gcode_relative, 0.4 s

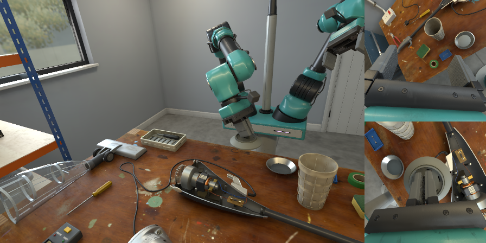R 728 66 217, 17 49 -85, 94 -34 -1, 5. L 525 298 409, 75 -11 -66, -56 -64 -53, 94. Camera 1312 214 540, -76 -50 -41, -51 85 -11

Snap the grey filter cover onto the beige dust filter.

T1 G91 G1 X-5.8 Y98.4 Z23.1 A-0.8 B0.0 C-2.7 S0.3
